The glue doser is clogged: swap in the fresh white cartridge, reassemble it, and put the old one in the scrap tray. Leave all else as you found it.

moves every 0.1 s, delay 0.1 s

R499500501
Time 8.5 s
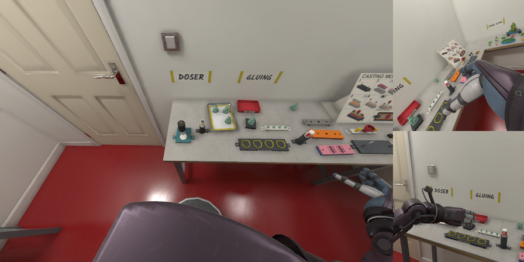C557 R620602279488544589599500513081t513490603i518589604m503590605r489590602l476588586e563614190

hold
Ri501500500r500491501l500498501
Rm501500500r500464495l502480506
Ri502500500m502500500r502447473l505455497
Rr502457456l506449473
Rl503469461
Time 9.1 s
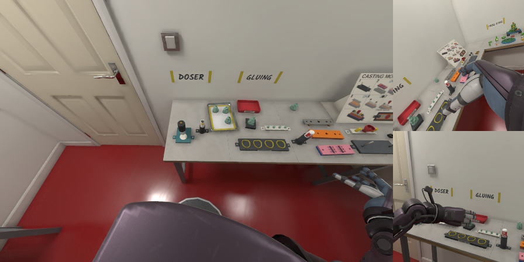C557 R620602279488544589599500513081t513490603i519589604m504590605r489552596l478565591e563614190

Rl502490471
Rr500500495
Rr500501496l501500495
R499497501
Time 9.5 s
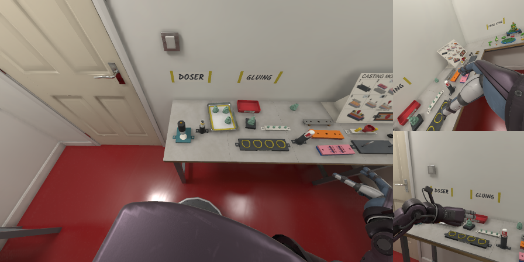C557 R620602279488544589599500513081t513489603i520589604m505590605r491533559l482532554e563614190

R499491501e501491500
R499483501r500500499l500500499e500482500
R499476501e501477500
R499473501e503477500
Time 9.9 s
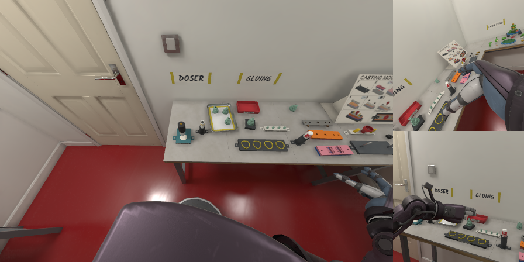C557 R620602279488543589599500513081t513489603i520589604m505590605r491534556l482533550e563614190

R499475501e503478500
R499479501e501479500
R499480501e500480500
R499480501e500480500
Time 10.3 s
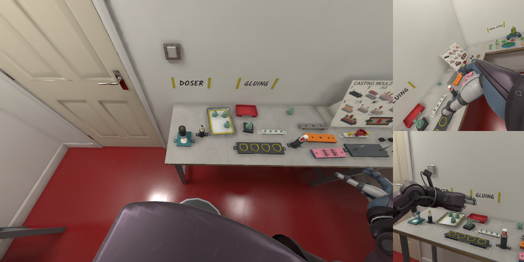C557 R620600279488544589599500513081t513489603i520589604m505590605r491533556l482533550e564614190

R499485501e498480499
R499493501e496486499
R499498501
hold
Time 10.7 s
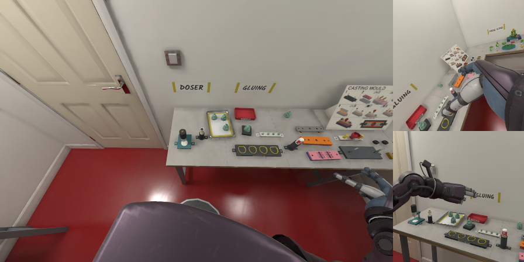C557 R620602279488544589599500513081t513489603i520589604m505590605r491533556l482533550e563614190

hold
hold
hold
B500501504
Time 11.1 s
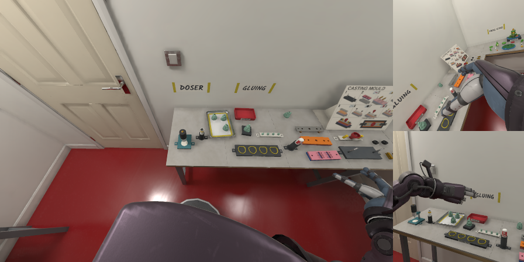C557 R620602279488544589599500513081t513489603i520589604m505590605r491533556l482533550e563614190

B501503514
B502507526
B502510537
B502512547
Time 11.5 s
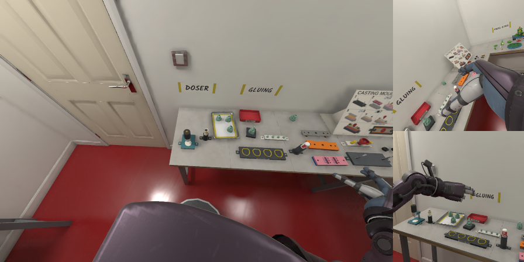C557 R620602279488543589599500513081t513489603i520589604m505590605r491533556l482533550e562614189

B503514555
B504516564
B504518569
B504519575
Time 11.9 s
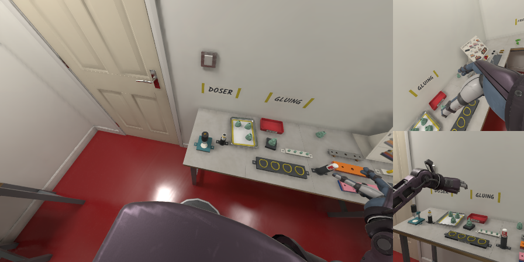C557 R620602279488543589599500513081t513489603i520589604m505590605r491533556l482533550e562614188

B504520577
B504520579
B503520578
B503519575
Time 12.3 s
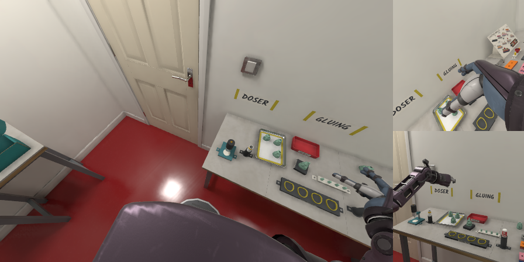C557 R620602279488544589599500513081t513489603i520589604m505590605r491533556l482533550e563614187

B504519572
B504517564
B503515557
B502512549
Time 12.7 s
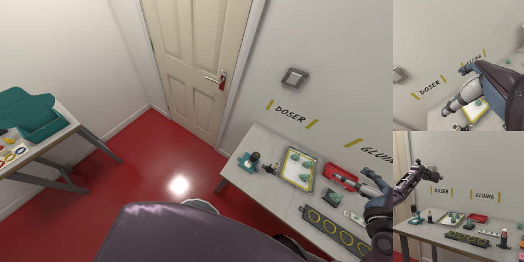C557 R620602279488544589599500513081t513489603i520589604m505590605r491533556l482533550e563614188

B502510539
B502507528
B501504517
hold
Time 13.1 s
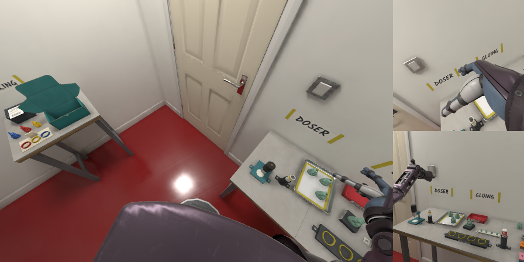C557 R620602279488544589599500513081t513489603i520589604m505590605r491533556l482533550e563614189

hold
hold
hold
hold
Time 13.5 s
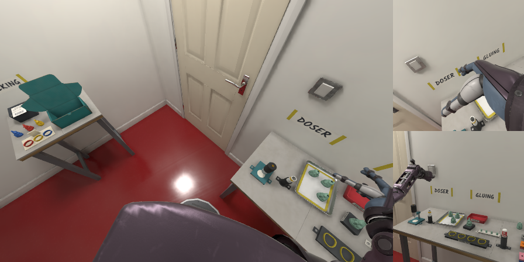C557 R620602279488543589599500513081t513489603i520589604m505590605r491533556l482533550e563614190

R497504505493493498500t500502501i500498501m500498500
R495509508485485497500t500512501i500485501m500488500
R493515511478479494500t500511501i500486501m500488500
R491518515474474490500t500512500i500489500m500488500
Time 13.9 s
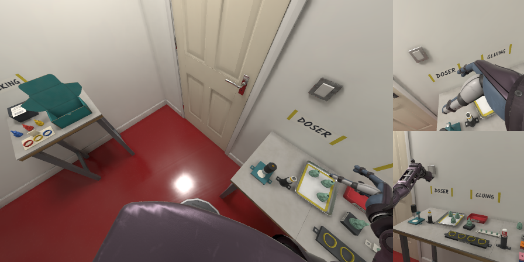C557 R618605280478556580596500527072t513497605i520579606m505582605r491533556l482533550e570610187

R489519517473471487500t500506501i500501500m500498500
R487520517474471484500t501521499i500492500m500490499r500500498l500500498
R484523518474473480500t500508500i500498500m500497500r500500499l500500499
R481527520475477478500t501518497i499491499m500491499r500501498l500500498
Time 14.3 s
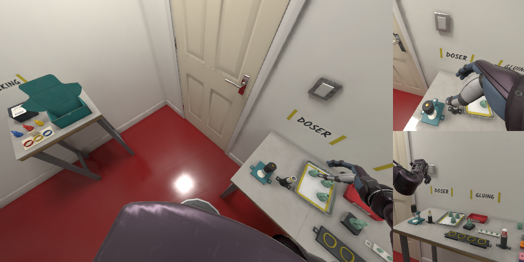C557 R613615286468587539577499564046t513513605i520571606m505572605r491533555l482533549e591594188

R479533521477490479500t499491500i500503500m500502501r500500501l500500501e523496539
R478538522480504480500i500503500m500503500e506522549
R481528519487510485500e501522543
R487514511494509493500e505505526
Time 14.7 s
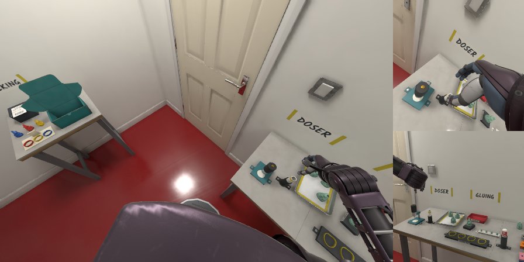C557 R605630293494600505571501571051t512509605i520572606m505572605r492533555l482533550e601592204

R492507505498507499500e512488515
R495506503500507500500e517477514
R496505503500507500500e519472516
R494505505499506500500e519470521
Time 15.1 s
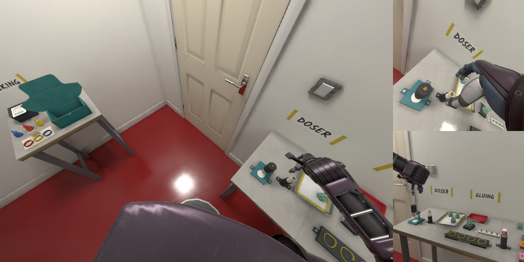C557 R603634296498600502578500562054t512506605i520573606m505573605r492533555l482533550e605590214

R495505504499507500500e518468523
R494506503499507500500e515469525
R496506501499507500500e512469526
R496506501498508500500e509472528
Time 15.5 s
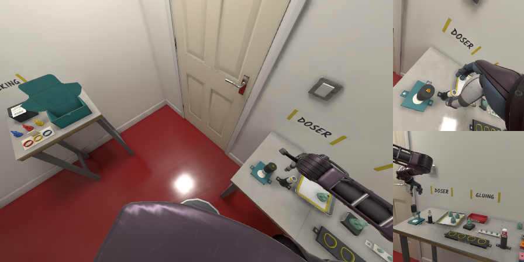C557 R601636297499600502584500554054t512506605i520573606m505573605r492533555l482533550e613577224

R496506501498508500500e505474531
R495506502499509500500e503473533
R496507503499513500500e499471541
R496508504499516499500e494475546
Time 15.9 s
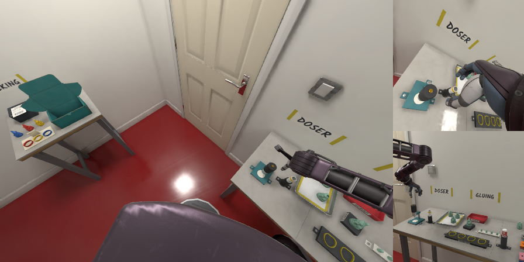C557 R600639298499600501591501541054t512506605i520573606m505573605r492533555l482533550e615565237

R496508505499518499500e490480545
R495509504499518499500e488488539
R494511506500523500500e483493541
R491517508500533500500e476500547
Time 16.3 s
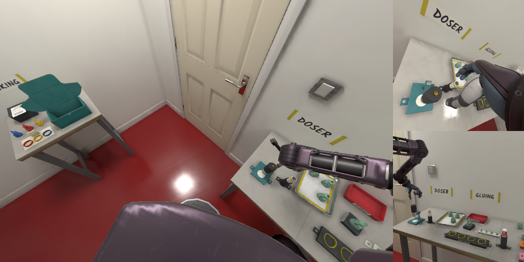C557 R599643299500600500599500516054t512506605i520573606m505573605r492533555l482533550e612557255

R489519510500536500500e474506543
R489516508499530500500e478510531
R492510505500520500500e487508516
R496504501500509500500e494505507
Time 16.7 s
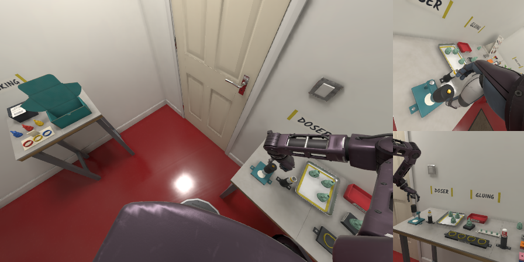C557 R595650303500600500595500470054t512506605i520573606m505573605r492533555l482533550e602558272

hold
hold
hold
hold
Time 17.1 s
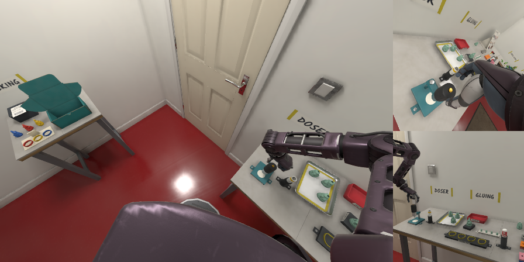C557 R595651304500600500594500465054t512506605i520573606m505573605r492533555l482533550e600559274

hold
R498499499
hold
hold
hold
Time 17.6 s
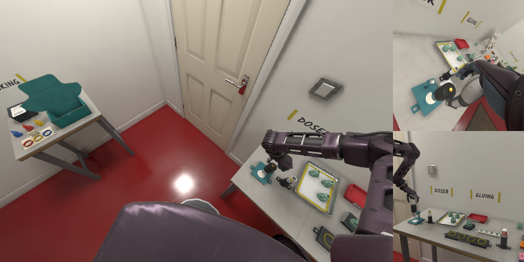C557 R595650303500600500594500466054t512506605i520573606m505573605r492533555l482533550e600559274

R499508499500507500500
R499516498500514500500
R499519499500517500500
R499518499500517499500
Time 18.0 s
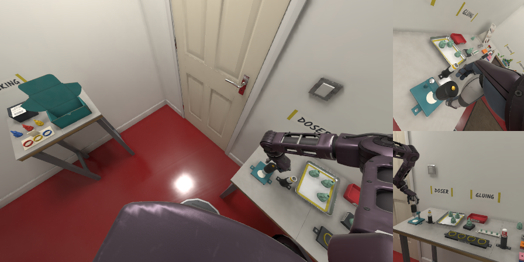C557 R595655303500600500589500453054t512506605i520573606m505573605r492533555l482533550e599563275

R499516499500515499500
R499514499500512500500
R498508500500507500500
R499502499500503500500
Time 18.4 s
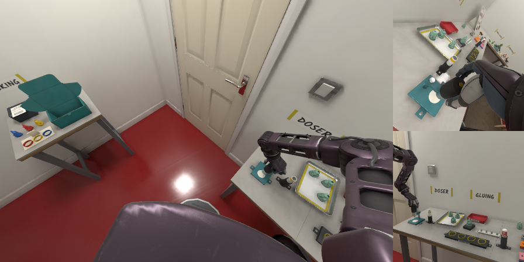C557 R595662303500600500577500436054t512506605i520573606m505573605r492533555l482533550e596570276

hold
hold
R498499499500499500500t500504500i500497500m500495500
hold
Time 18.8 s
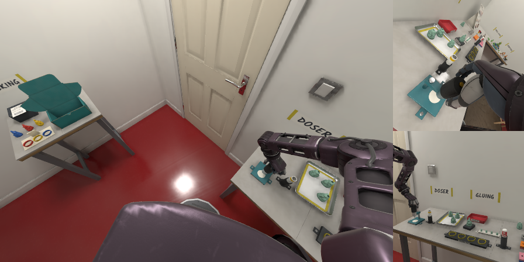C557 R595662303500600500576500435054t512506605i520573606m505573605r492533555l482533550e595570277

R498500499500499500500t500504500i500496500m500495500
Rt500504500i500496500m500495500
Rt500504500i500496500m500495500
Rt500504500i500495500m500495500
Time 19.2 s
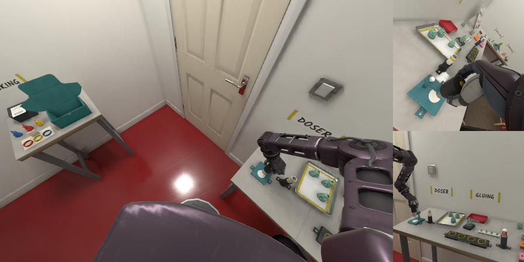C557 R594662303500600499577500436043t512511605i520568606m505566605r492533555l482533550e595570276

R499499500t500504500i500495500m500495500
R499499500500499500500t500504500i500494500m500495500
R499499500501498500500t500505500i500494500m501500500
R498499500501497499500t501505499i500496499m500497499
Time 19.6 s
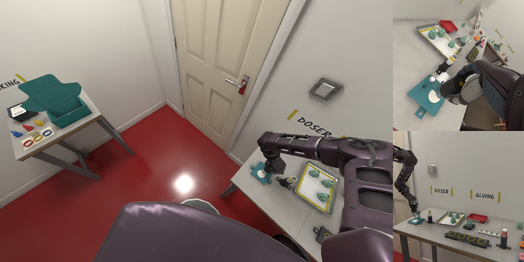C557 R594662303500600499578500437035t512515605i520563606m505562605r492533555l482533550e595570277

R498499500500491499500t501518496i499491498m500491497r500501498l501500498e499495503
R499499500500482500500t502529491i499485496m499485495r500500497
R499499501500467500500t502532489i498483495m499485495
R499499500500453500500t501532488i499481494m500484494r500500498l501500498
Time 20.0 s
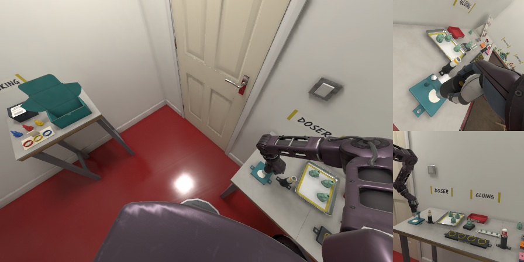C557 R594662302500600500589500454032t516517605i519563606m504560605r492534553l482533548e596569277

R499499501500445500500t497531489r500500498e521499474
R499499502500444501500t494531489i499480495r500500498l500500498e527508459
R498499502500444501500r500500498l500500498e528509450
R498499501501444500500e525508446
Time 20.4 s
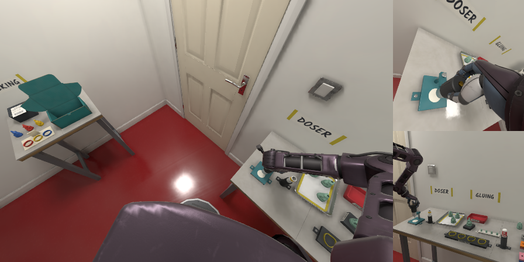C557 R594662303499600499595501530031t513517605i521562605m504561605r492533551l482533546e603568267

R498499500501444500500t502531488i497482495r500500498l500501498e521504447
R498499499501444500500e516498455
R498499499501445500500
R498499500500444500500t506532488r500501499l500501499
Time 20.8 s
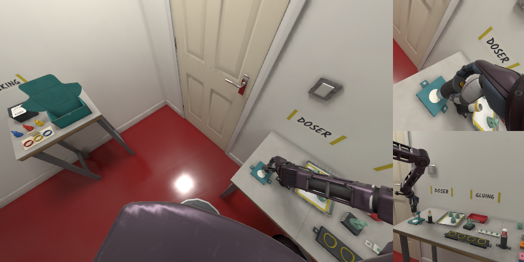C557 R594662303500600500543500590031t509517604i521561605m505561605r492533549l482534544e612570247

R498499500500444501500
R498498500500445501500
R498498500500445500500
R498499500500445500500t506532488r500501499l500501499e495503517
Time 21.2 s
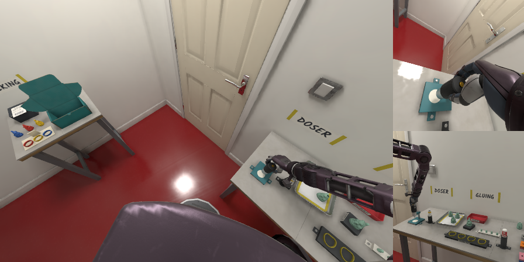C557 R594662303501600500462500593031t511517604i521561605m505561605r492534548l482535543e614565244

R498499499499445501500
R498499499499444500500
R498499499499445500500e484516530
R498499499499445500500r499501499
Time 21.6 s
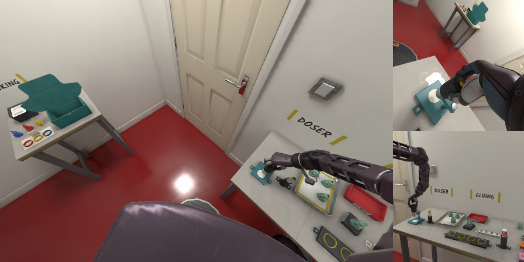C557 R594662303501600501406500534031t513517604i521561605m505560605r492535547l482535542e611567253

R498499499499446500500
R498499499500445500500
R498499499500446500500t503530490i497483495m500486495
R498499499499446500500t503533488i496482495m500485495
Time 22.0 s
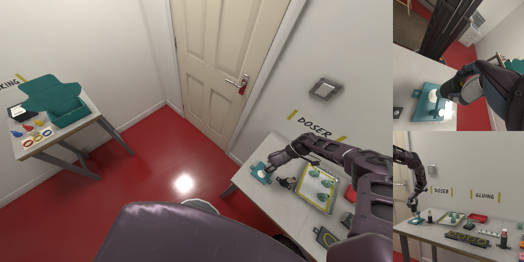C557 R594662303500600501411500455031t513517604i521561605m505560605r491536547l482536542e601573268

R498499499499445500500
R499499499500449500500e484492520
R499499499500468500500
R499499499500488499500
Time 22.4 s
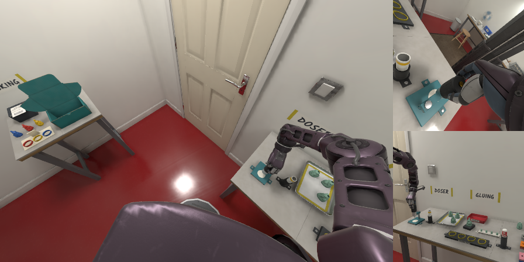C557 R594662303500600500467500406032t513517604i519562605m505560605r491536547l481536542e592573278

hold
hold
R499499500500501500500t502525493i499486497m500488496
R499499500500503500500t500509498i500495499m500496499
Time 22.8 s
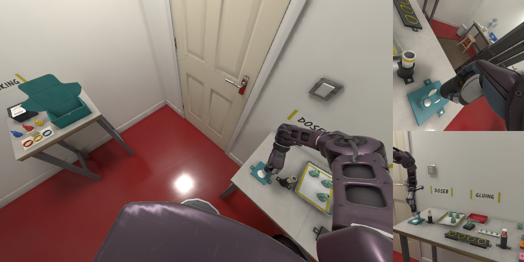C557 R594662303500600500471500404032t513517604i519562605m505560605r491536547l481536542e592572280

R499499500500509500500t500499500i500501500m500501500
R499499500500518500500t500497500i499503500m500503500
R498499500500534500500t501495500i499505500m500504500
R498500499501548500500t501492500i500507500m500507500r500499503l500499503
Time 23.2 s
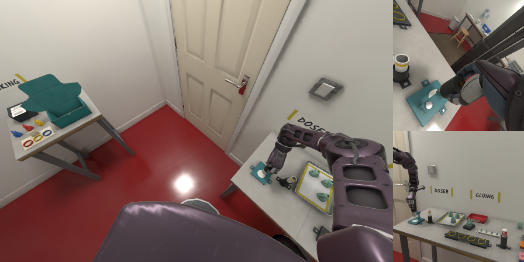C557 R594661303500600500452500412037t512514604i519565606m504563605r491536547l481536542e592573279

R499500499501555500500t500496500i501504500m501505500l500499502
R500499499500555500500t500499500i501500500m501502500r500498506l500499504
R499499499500555500500r500499503l501498505
R498499499501555500500t500502500e526487463
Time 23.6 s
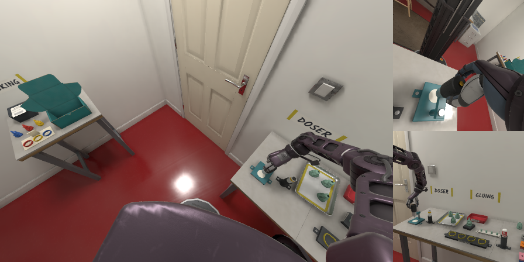C557 R594662303501600499404500473046t513509604i520569606m505568605r491534551l481534546e601574268

R498499499501556500500r500500502
R498499499500556500500r500499502l500500501
R498499499501555500500r500500502l500500501
R499499499501555500500r500500502
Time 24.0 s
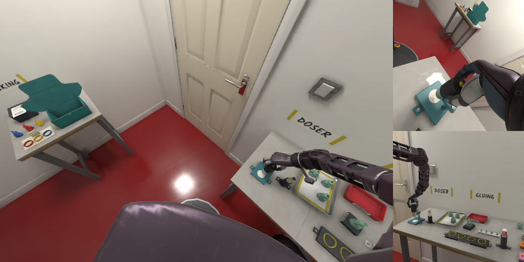C557 R594662303501600499415501553044t513511604i520568606m505568605r491533554l482533549e610568253

R498498499501556500500
R498499500501555500500
R498499501501555500500e502502490
R499499500500556500500
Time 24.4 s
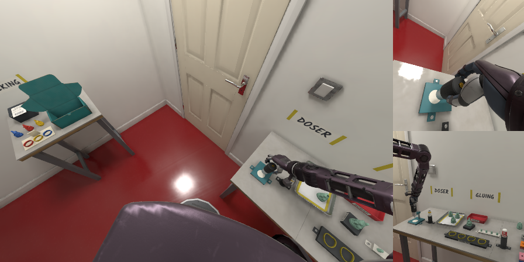C557 R594662304500600500481500598044t513511604i520568606m505568605r491533555l482533550e614564245

R500500498499556499500
R500500499500555499500
R499500501500555499500
R499500501500555499500e486518527
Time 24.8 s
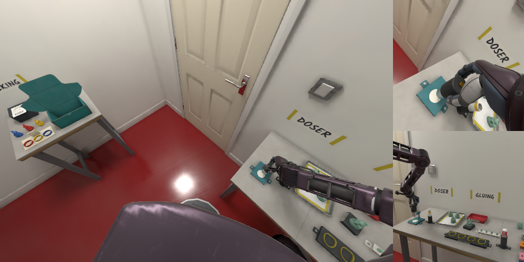C557 R594662303499600500560501580044t513511604i520568606m505568605r491533555l482533550e612570245

R499500501500555499500
R498500502500555499500e480502544
R498500501499554499500e476485556
R500498503500555498500e475481552
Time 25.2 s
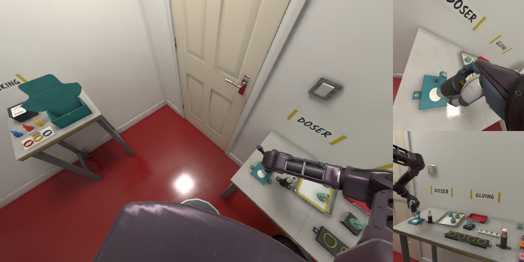C557 R594662303499600500599501510044t513511604i520568606m505568605r491533555l482533550e606576259

R500498502500555499500e477488539
R500498502500552499500e481494526
R500498502500533500500
hold
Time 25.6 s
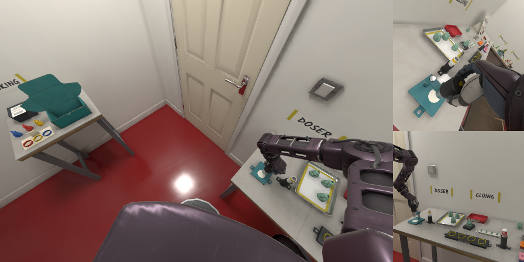C557 R595661303500600500579500439044t513511604i520568606m505568605r491533555l482533550e597570275

R499500500
hold
Rt500505500i500495500m500495500
Re498496504
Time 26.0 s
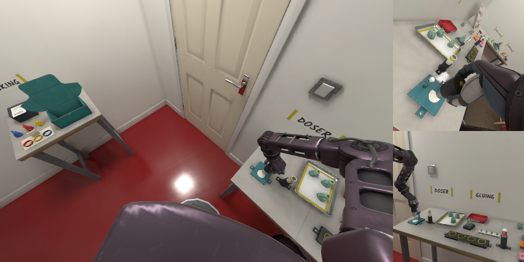C557 R594662303500600500576500436044t513511604i520568606m505568605r491533555l482533550e596571276

R499499500500499499500t500505500i500495500m500495500
R499499500500498499500t500504500i500496500m500499500
R499499500500496500500t499500500i500498500
R499499500500488500500t500508499i499495499m500495499r500500499
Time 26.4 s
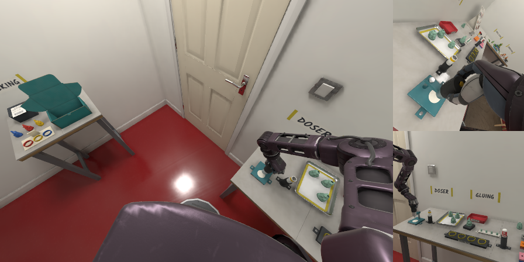C557 R594662303500600499578499437036t513515605i520563606m505564606r491533555l482533550e595570277

R499499500500478500500t501516497i499491498m500491498r500500498l501500498
R499499499500464500500t501521494i499489497m500489496r500500497e507489496
R499499499500452500500t501520495m500490497
R498499499500447501500t501521494i499488497m500489496r500500498l501500498e520499475
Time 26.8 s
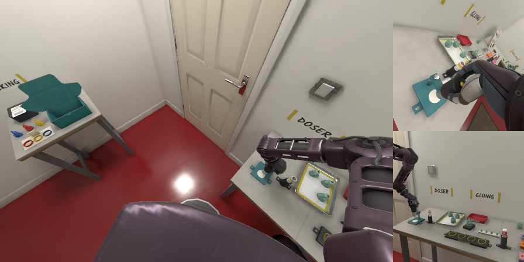C557 R595662303500600499597500474032t513517604i520561605m505562605r491533553l482533548e597567276

R498499499500446501500i499489498m500489497r500500498e528508458
R498499499501445500500i499488498r500500498l500500498e528510450
R498499500501445500500e525509446
R499499500501446500500r500500498l500500498e521506445
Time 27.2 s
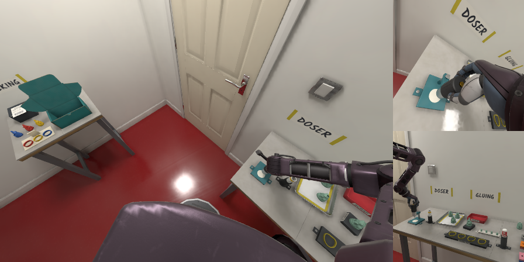C557 R594662303500600499585501552032t514517604i520562605m506563605r492533551l482533546e606568262

R499499500501445500500e516500453
R499499500501445500500
R499499500500445501500r500501498l500501499
R499499501500445501500
